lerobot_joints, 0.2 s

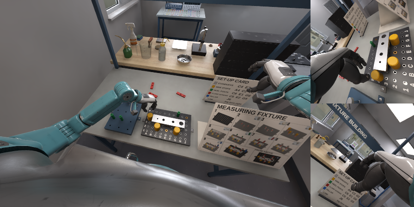R joints 42 63 -39 134 17 -69 62, 501 -269 384, 56 0 -83, 83 0 56, 65, tips 15 6 125, 24 87 125, 7 87 126. L joints 22 33 -34 111 41 -69 -2, 426 138 135, 0 0 -100, -72 69 0, 28, tips 15 -25 124, 24 -68 126, 6 -68 125. Torso joints 471. Base. Head 14 53. Camera 97 18 659, 58 15 -80, 25 -97 0
{"right_j1.pos": 42.4, "right_j2.pos": 63.3, "right_j3.pos": -39.1, "right_j4.pos": 134.4, "right_j5.pos": 17.1, "right_j6.pos": -69.1, "right_j7.pos": 62.4, "right_grip.pos": 68, "right_thumb_x.pos": 15.0, "right_thumb_y.pos": 6.3, "right_thumb_z.pos": 124.6, "right_index_x.pos": 24.2, "right_index_y.pos": 86.5, "right_index_z.pos": 125.5, "right_middle_x.pos": 6.6, "right_middle_y.pos": 86.9, "right_middle_z.pos": 125.6, "left_j1.pos": 21.8, "left_j2.pos": 32.6, "left_j3.pos": -34.4, "left_j4.pos": 111.1, "left_j5.pos": 40.6, "left_j6.pos": -69.0, "left_j7.pos": -2.0, "left_grip.pos": 29, "left_thumb_x.pos": 14.8, "left_thumb_y.pos": -25.4, "left_thumb_z.pos": 124.4, "left_index_x.pos": 24.1, "left_index_y.pos": -68.3, "left_index_z.pos": 126.0, "left_middle_x.pos": 6.1, "left_middle_y.pos": -68.4, "left_middle_z.pos": 125.3, "t1.pos": 471.3, "forward.pos": 0.0, "left.pos": 0.0, "turn_left.pos": 0.0, "pan.pos": 14.3, "tilt.pos": 53.5}

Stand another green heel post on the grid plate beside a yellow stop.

{"right_j1.pos": 42.5, "right_j2.pos": 63.2, "right_j3.pos": -39.2, "right_j4.pos": 134.5, "right_j5.pos": 17.0, "right_j6.pos": -69.3, "right_j7.pos": 62.4, "right_grip.pos": 69, "right_thumb_x.pos": 15.1, "right_thumb_y.pos": 6.4, "right_thumb_z.pos": 124.6, "right_index_x.pos": 24.2, "right_index_y.pos": 86.3, "right_index_z.pos": 125.5, "right_middle_x.pos": 6.6, "right_middle_y.pos": 87.1, "right_middle_z.pos": 125.6, "left_j1.pos": 16.2, "left_j2.pos": 41.8, "left_j3.pos": -29.3, "left_j4.pos": 114.8, "left_j5.pos": 47.7, "left_j6.pos": -65.4, "left_j7.pos": -5.2, "left_grip.pos": 29, "left_thumb_x.pos": 14.9, "left_thumb_y.pos": -25.4, "left_thumb_z.pos": 124.4, "left_index_x.pos": 24.0, "left_index_y.pos": -68.4, "left_index_z.pos": 125.9, "left_middle_x.pos": 6.0, "left_middle_y.pos": -67.6, "left_middle_z.pos": 125.3, "t1.pos": 471.3, "forward.pos": 0.1, "left.pos": -0.1, "turn_left.pos": 0.0, "pan.pos": 14.3, "tilt.pos": 53.4}
